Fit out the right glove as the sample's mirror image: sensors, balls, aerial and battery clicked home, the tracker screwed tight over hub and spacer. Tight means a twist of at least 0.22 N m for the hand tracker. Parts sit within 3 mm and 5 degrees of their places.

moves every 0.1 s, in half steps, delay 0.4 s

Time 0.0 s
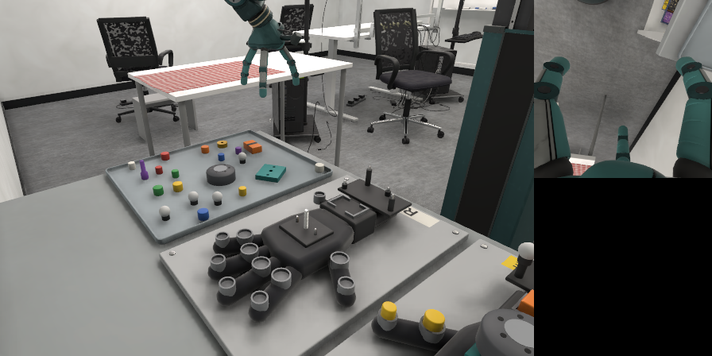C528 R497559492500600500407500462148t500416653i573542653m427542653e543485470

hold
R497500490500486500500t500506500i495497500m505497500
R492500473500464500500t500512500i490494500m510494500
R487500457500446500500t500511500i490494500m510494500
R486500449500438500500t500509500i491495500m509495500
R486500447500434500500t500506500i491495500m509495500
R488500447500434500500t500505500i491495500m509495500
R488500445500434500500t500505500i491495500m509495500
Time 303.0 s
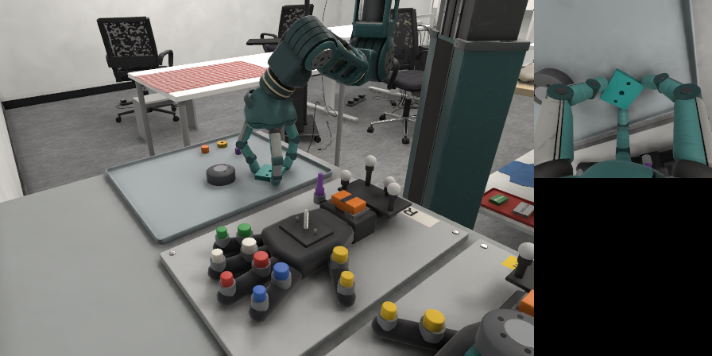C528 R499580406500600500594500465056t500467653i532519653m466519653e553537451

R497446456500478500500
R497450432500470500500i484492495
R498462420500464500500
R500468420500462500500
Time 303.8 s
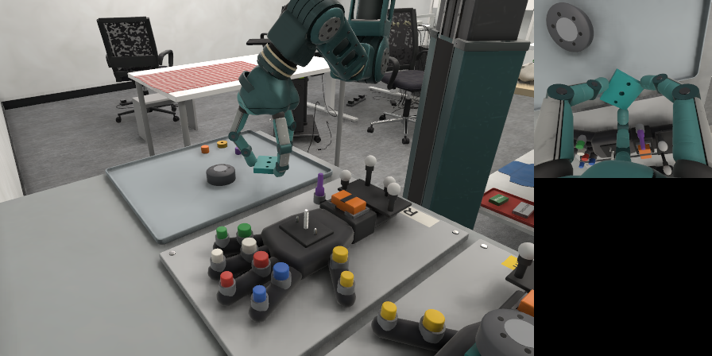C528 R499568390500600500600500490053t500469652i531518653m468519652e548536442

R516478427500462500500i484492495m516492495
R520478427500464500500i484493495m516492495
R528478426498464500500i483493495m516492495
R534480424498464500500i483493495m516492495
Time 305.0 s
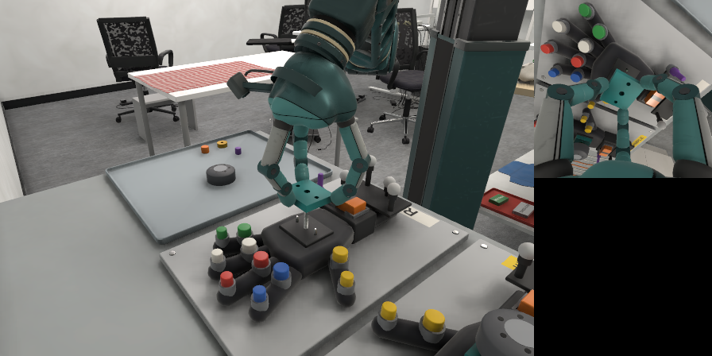C528 R511557347500600501581500559053t500469652i531518653m468519652e543526415

R500520500500494500500i483494495m517493495
R500526502500494500500i483494495m517493495
R500522502i483494495m517493495
R500518502i483494495m517493495
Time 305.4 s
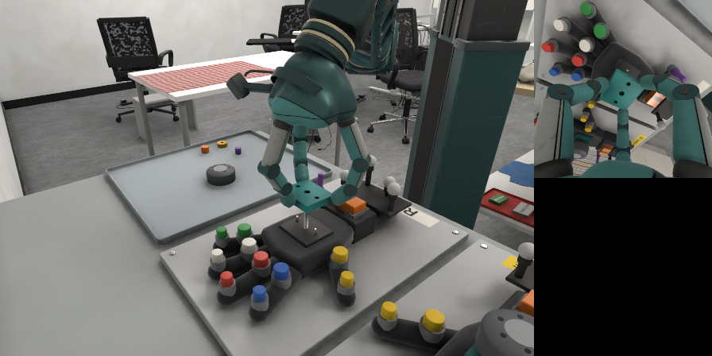C528 R511557347500600500580501560053t500469652i531518653m468519652e543526415

R500520500i483494495m517493495
R500522500i483494495m517493495
R500518500i482494495m517493495
R500514500i482494495m517493495
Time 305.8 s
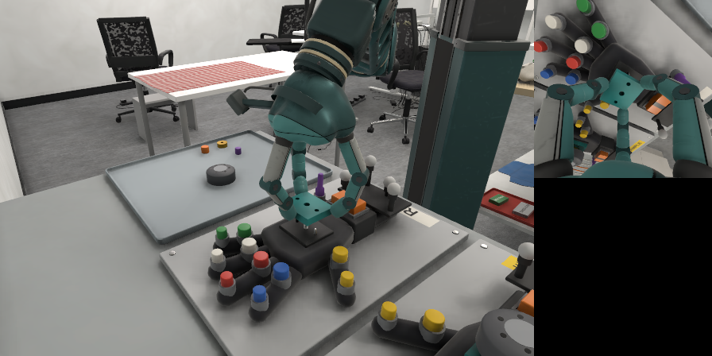C528 R511562347500600500578500562053t500469652i531518653m468519652e544527417

R500512500i482495495m517493495
R500512500i482495495m518493495
R500512500i482495495m518493495
R500508500t500507498i482495495m518493495
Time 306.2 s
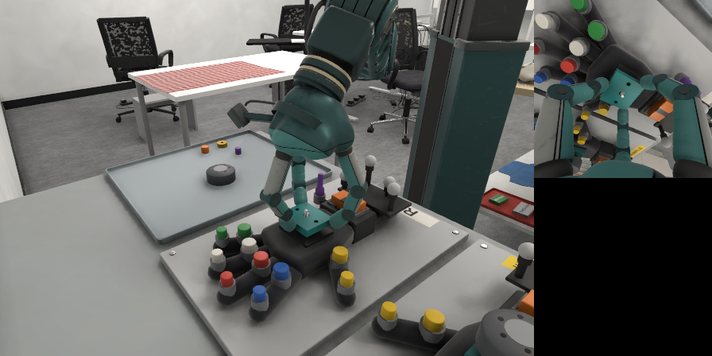C528 R511566347500600500578500562053t500469652i531518653m468519652e544528418

R500504500i482495495m517494495
Ri482495495m517494495
Ri482495495m517494495
Ri482495495m517494495
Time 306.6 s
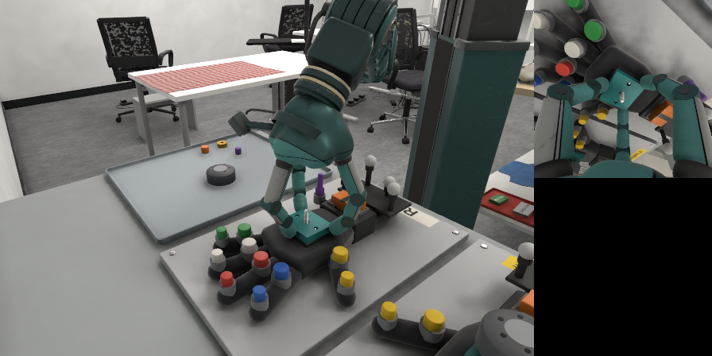C528 R511569347500600500578500562053t500469652i531518653m468519652e544528418

Rt500504499i491497498m509497498
Rt500499500i499500500m500500501
Ri501500500m499500500
Rt500498500i501501500m499501500
Rt500498500i502501500m499501500
Rt500497500i502501500m498501500
Rt500493500i504502500m496502500
Ri502501500
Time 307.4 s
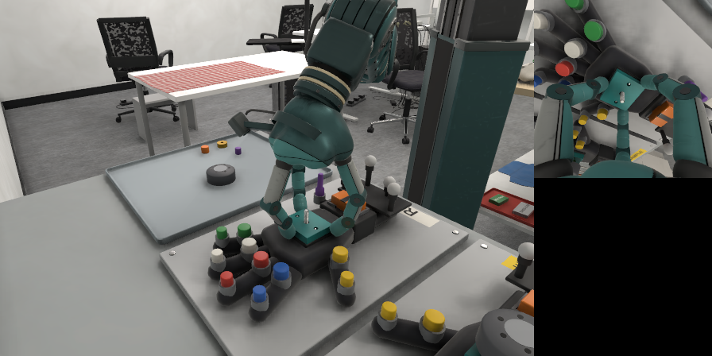C528 R511569347500600500578500562056t500468652i532519653m466520653e544528418

Rm499501500
Rm502499500
R500482500
R500452502
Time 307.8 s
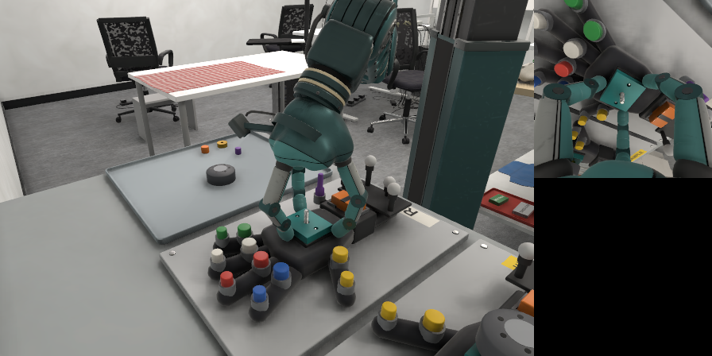C528 R511569347500600500578500562062t500464652i535520653m464521653e544528419

R490440523500504500500
R475456558500512498500
R463478585500518498500
R460492595500520500500
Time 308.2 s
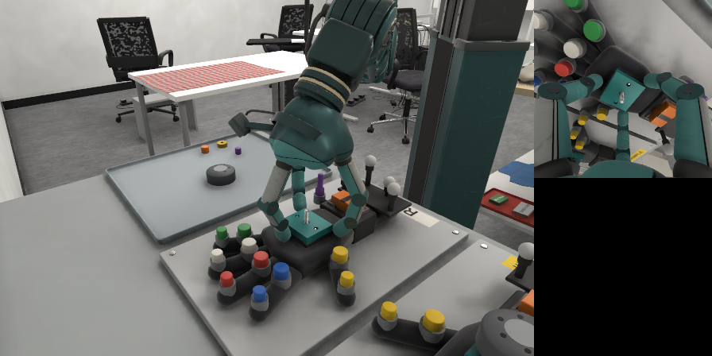C528 R511568347500600500578500562066t500460652i536521653m464521653e544528418

R460500597502522500500
R460504597502522500500
R460508595502524500500
R460510595502524500500
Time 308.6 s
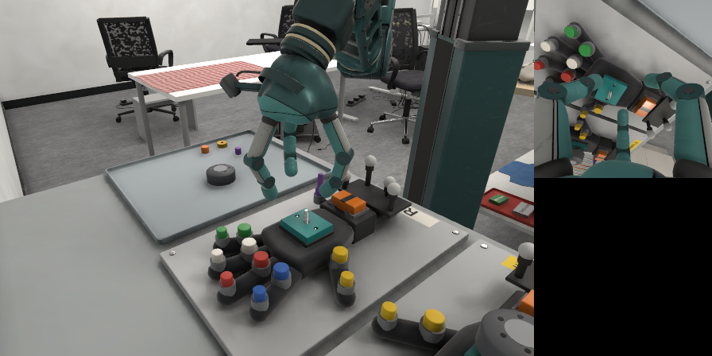C528 R507559355500600499582500558065t500460652i536521653m464521653e543530423

R458510595502526500500
R460510595502526500500
R461510593500526500500
R461512593500524502500
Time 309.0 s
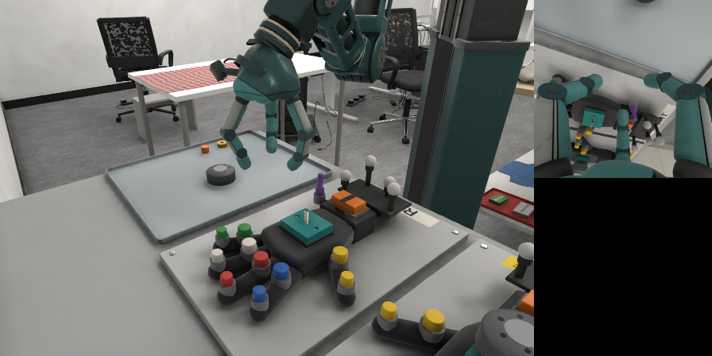C528 R498559378500600499591500541065t500460652i536521653m464521653e544534435

R461512593502524502500
R460514595502524500500
R460514595502524500500
R462516595502524500500
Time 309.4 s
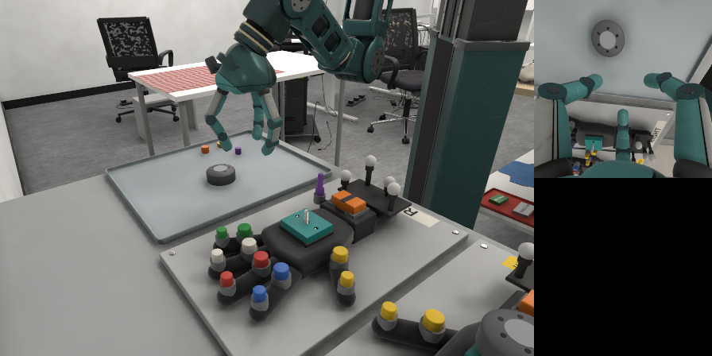C528 R490561396501600499597500525065t500460652i536521653m464521653e546536445

R461518593502522500500
R463520591502520500500
R468520580502516502500
R475518562500512502500
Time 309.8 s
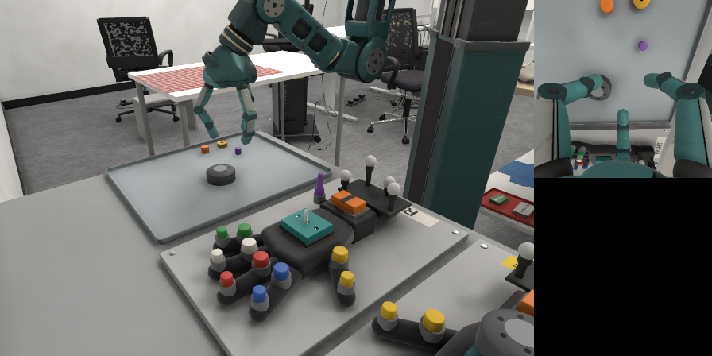C528 R480564420500600499600500505065t500460652i536521653m464521653e548537451

R485512539
R493506515502504500500
R498502502502502500500
hold
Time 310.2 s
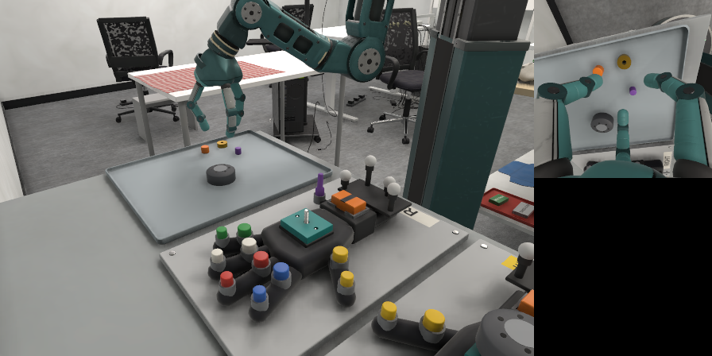C528 R472568439500600499600500490065t500460652i536521653m464521653e548537453

hold
Rt500505501i495497500m505497500
Rt500510501i490494500m510494500
Rt500512500i489494500m511494500
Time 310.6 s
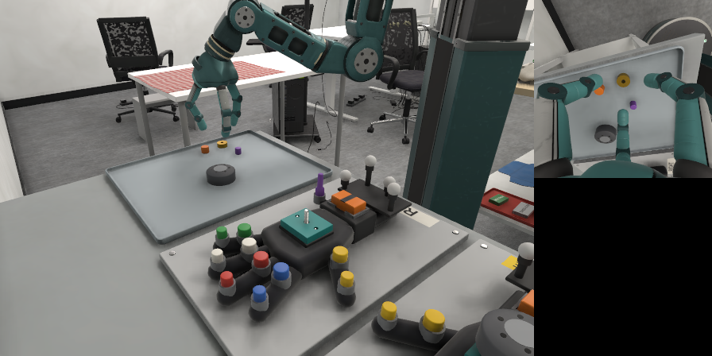C528 R470570444500600500599500486065t500460652i536521653m464521653e547537454

Rt500503499i498499499m502499499
Rt500506498i493496498m506496498
Rt500503500i497498500m502499500
Rm503498501
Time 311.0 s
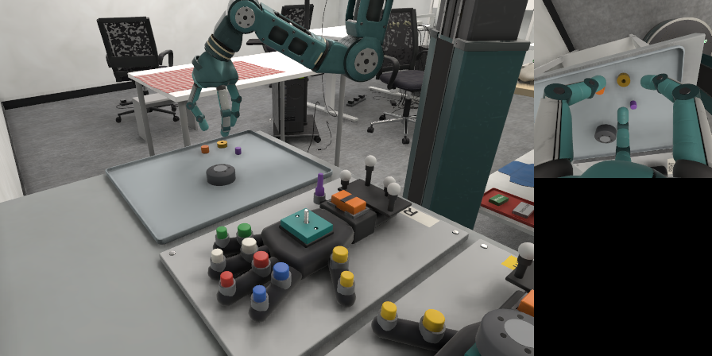C528 R470570444500600500599500486056t500465653i531518653m469518653e547537454

Rt500499501i500500501m499500501
Rt500504499i494496498m506496498
Rt500502500i498499500m502499500
R500508500500502500500t500503499i496498498m505497498
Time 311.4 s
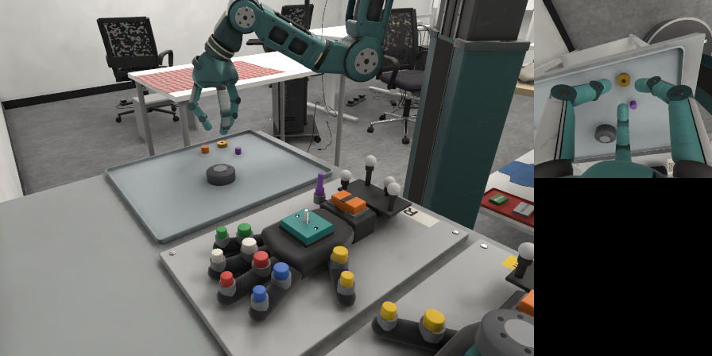C528 R470570444500600500599500487038t500473652i524514652m476514652e547537454

R500522500500508500500t500499501i502501501m499501501
R500534500500510500500
R500540500i502501501
R500534500
R500522500
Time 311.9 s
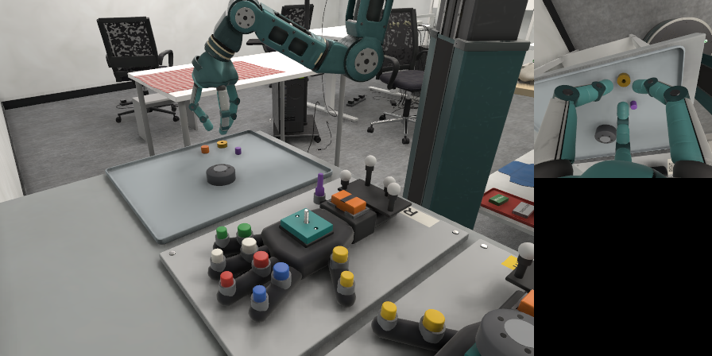C528 R470570444500600500599500486032t500475652i521512652m479512652e548537454

R500512500
hold
hold
Rt500503500i498499500m502499500
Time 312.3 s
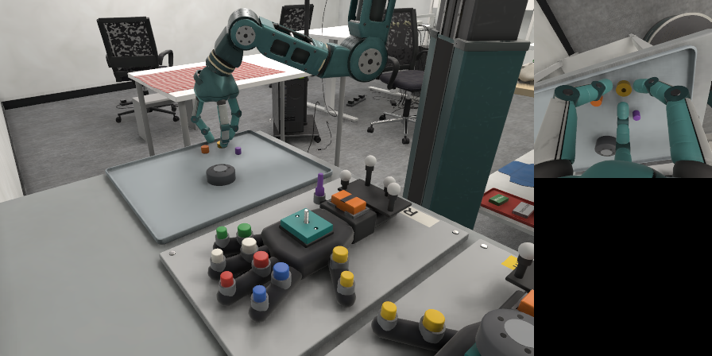C528 R470578444500600500598500482034t500474653i522513652m478513652e550537454

Rt500506500i496498500m504497500
hold
Rt500506500i496498500m505497500
Rt500506500i496498500m505497500
Rt500506500i496498500m505497500
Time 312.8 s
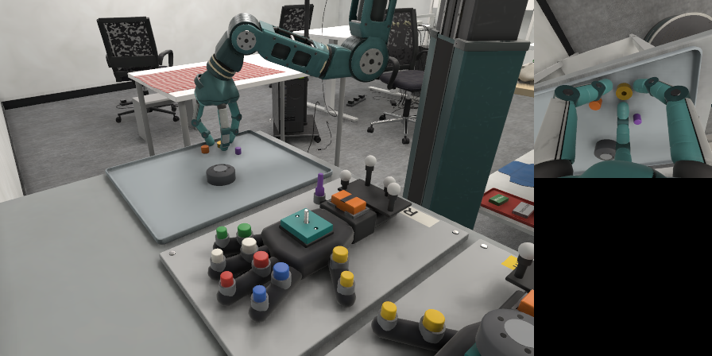C528 R470580444500600500598500482034t500475653i522512652m478513653e550537454

Rt500501500i499500500m501499500
Rt500504498i494496497m506497497
Rt500508495i488493493m511494493
Rt500511494i485491492m514492492
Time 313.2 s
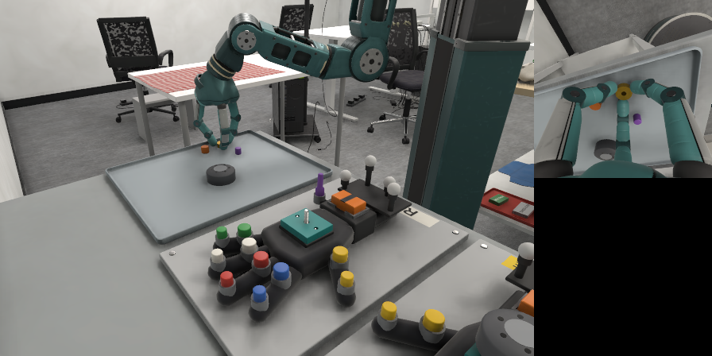C528 R470580444500600500598500482023t500482653i518510652m483510653e550537454

R502496498
R507472485i486492493
R513450465500498500500
R523446438500496500500m512493493
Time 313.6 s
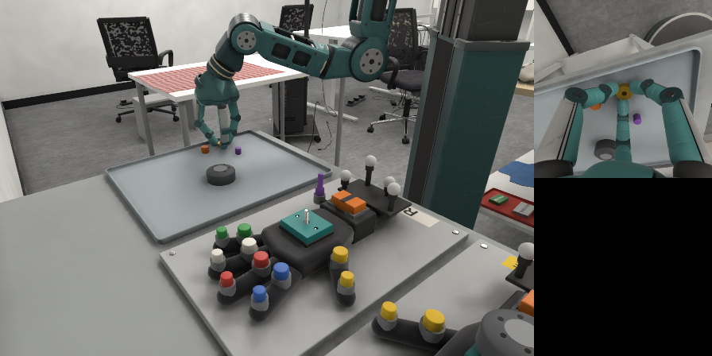C528 R470580444500600500598500482019t500484653i517510653m485509653e550537454

R535454414500494500500
R540464401500494500500
R540470399500494500500
R540472399500494498500
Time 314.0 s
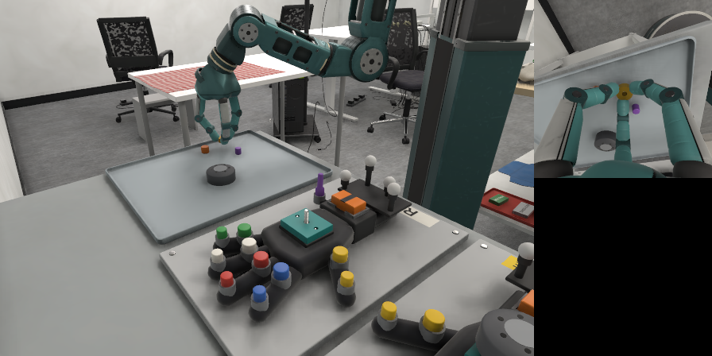C528 R472574440500600500598500482017t500485652i516509652m486508652e550537454

R540474399498494498500
R542478399498494498500
R542478399498494500500
R542478399500492500500
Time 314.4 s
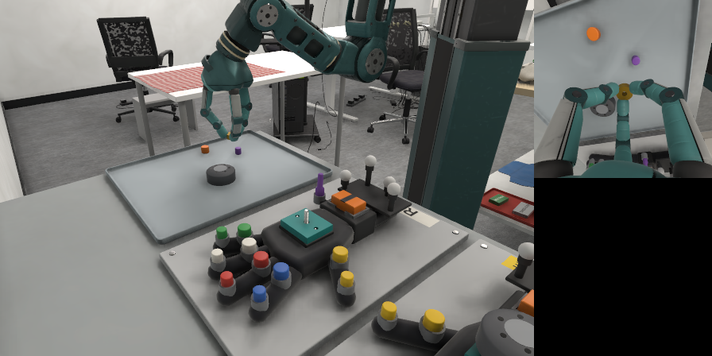C528 R480566420499600501599501487017t500485652i516509652m486508652e548537450

R542480399500492498500
R542482399498494498500i486492492m512494494
R542482397498494500500
R542484397500494500500m512494494
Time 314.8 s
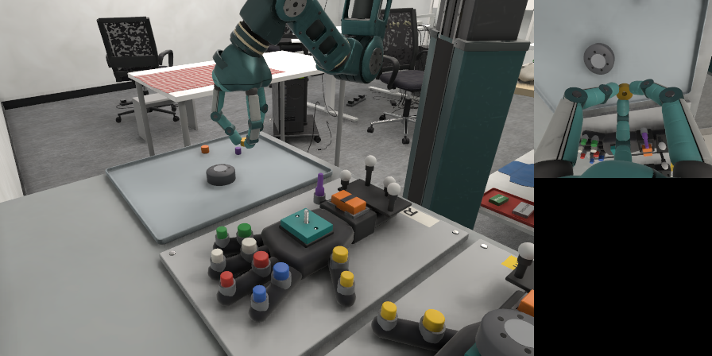C528 R489561398499600500600501491017t500485652i516509652m486508652e544535441

R542486399500494500500m513494494
R540492399498494500500m513494494
R540496401498494498500m513494494
R532502418m513494494
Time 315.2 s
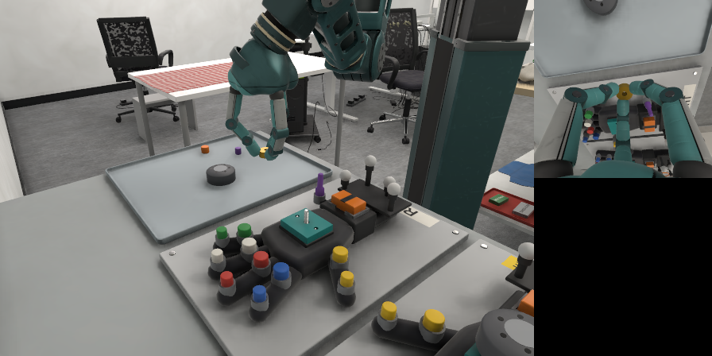C528 R498557376500600500600500496017t500485652i516509652m486508652e542531427

R525506442498496500500m513494494
R512504471m513494494
R505500492m513495493
R500500502m513495493
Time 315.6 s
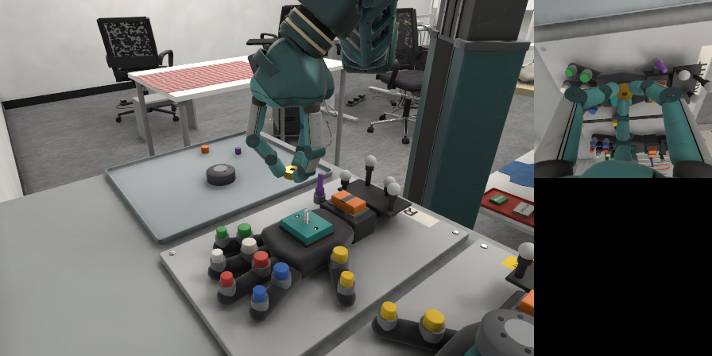C528 R507555354500600501600500501017t500485652i516509652m486508652e543524412

Rm513495493
Rm513495494
Rm513495494
R498510500m513495494
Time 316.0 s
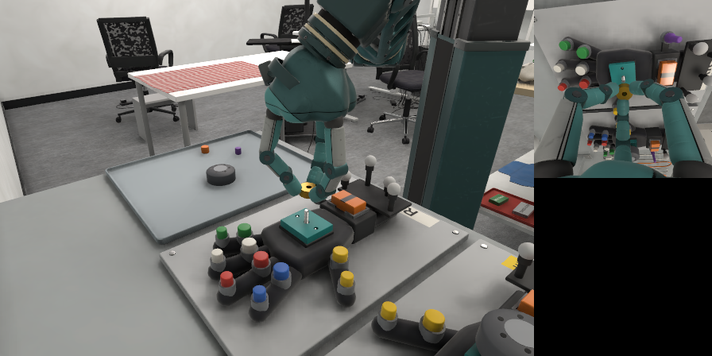C528 R510556346500600500600500502017t500485652i516509652m486508652e544521406

R496526500m513495494
R496534502m513495494
R498526502m513495493
R500520500m513495493
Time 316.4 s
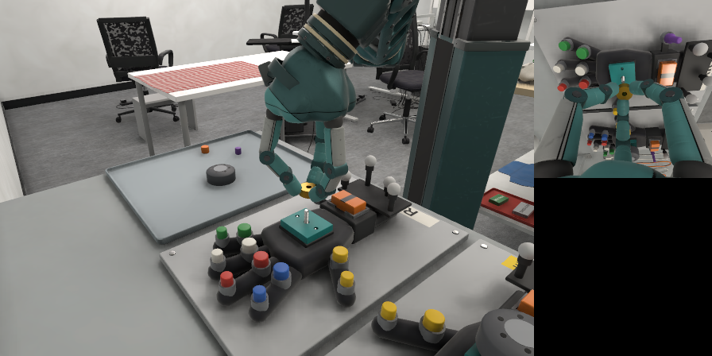C528 R510556346500600500600500502017t500485652i516509652m486508652e544521407

R502520500m513495493
R500520500m513495494
R500518500m513495494
R500512500t501509496m513495494
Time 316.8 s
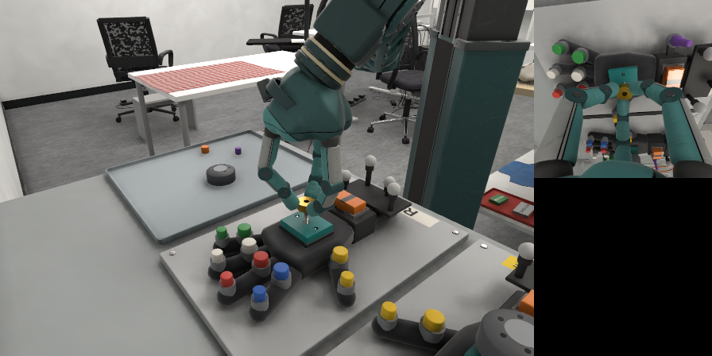C528 R510561346500600500600500502017t500485652i516509652m486508652e544522408

R500506500m513495494
Rm513495494
Rm513496494
Rt501509496m513496494
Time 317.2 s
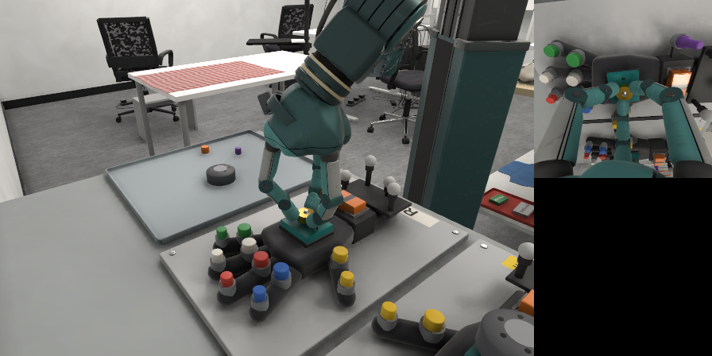C528 R510566346500600500600500502017t500485652i516509652m486508652e544523409

Rt500505498i493496497m507498497
R500500500t500499500i499500500m501500500
Ri501500500m499500500
R500500500t500498500i501501500m499501500
Rt500498500i502501500m498501500
Rt500497500i502501500m498501500
R498484506t500490500i508505500m492505500
R491456513t500486500i513508500m487508500
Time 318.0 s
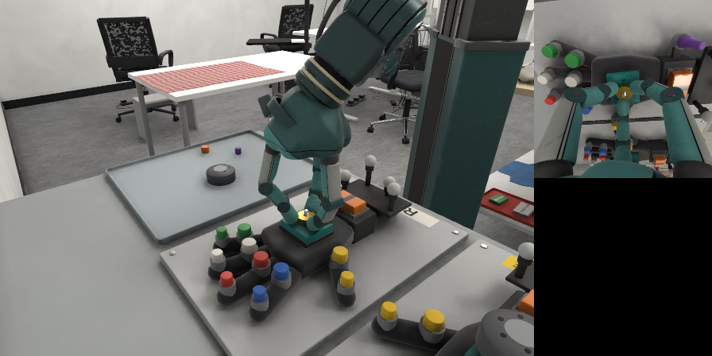C528 R510566346500600500600500502020t500483652i518510652m485509652e544523409

R477450534t500483500i515509500m484509500
R457468567t500485500i513508500m486508500
R445492588t500490500i507504500
R443506594
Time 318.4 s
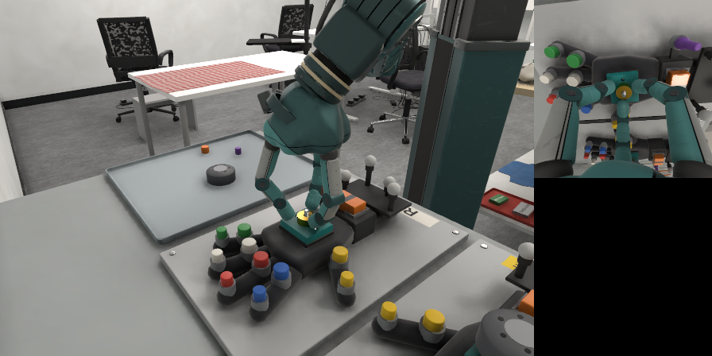C528 R510564347500600500600500502032t500476652i522513652m480512652e544523409

R441512594502498500500
R443516594
R443518592
R443520592500498500500
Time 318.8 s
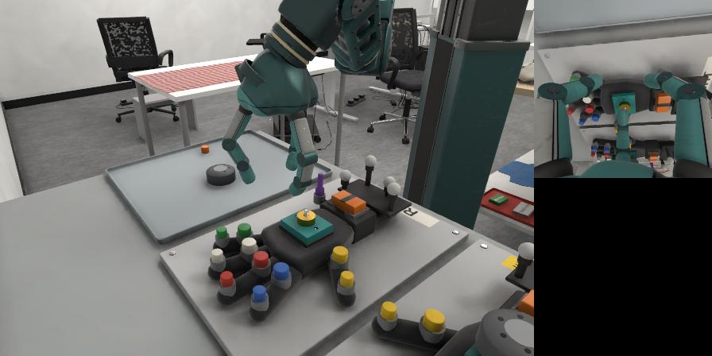C528 R502558359500600499600500502065t500460652i536521652m465520652e541527416

R443524592
R445528590
R452526578
R461526559
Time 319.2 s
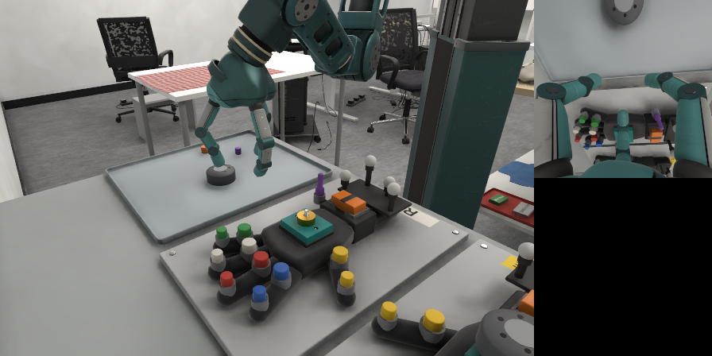C528 R488562382500600500600500503068t500458652i536521652m464521652e539532430

R475520536
R491510515
hold
hold
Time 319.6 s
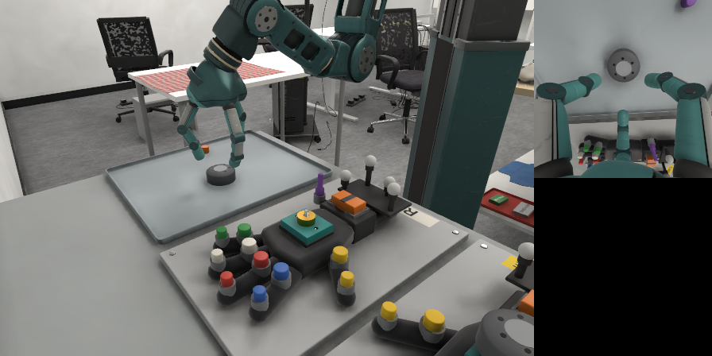C528 R476567400501600500600499504068t500458652i536521652m464521652e539535440

hold
hold
R502514500
R502530500
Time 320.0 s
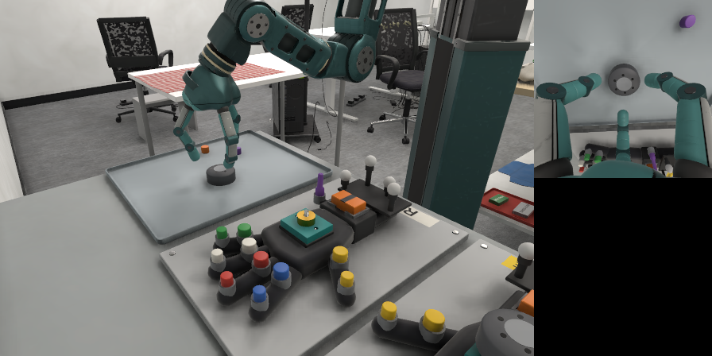C528 R474569403500600500600500504068t500458652i536521652m464521652e540535442

R502540500
R500538500
R500530500
R500518500
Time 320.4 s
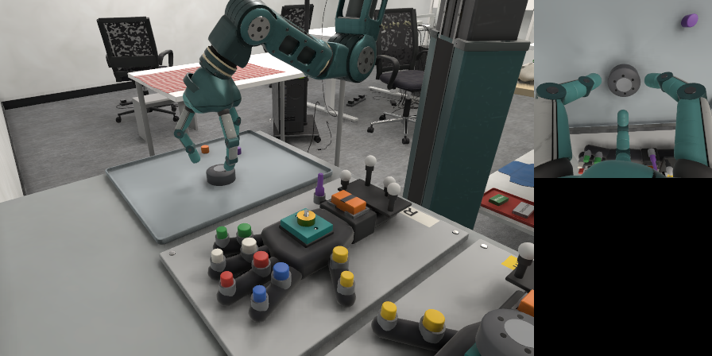C528 R474571403500600500600500504068t500458652i536521652m464521652e540535443

hold
hold
hold
Rt500505500i496498500m504498500
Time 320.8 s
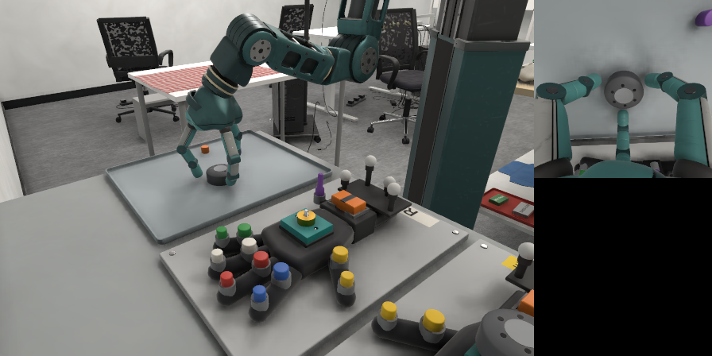C528 R474579403500600500600500504068t500458652i536521652m464521652e542536444

hold
Rt500505500i496498500m504498500
Rt500505500i496498500m504498500
Rt500505500i496498500m504498500
Rt500505500i496498500m504498500
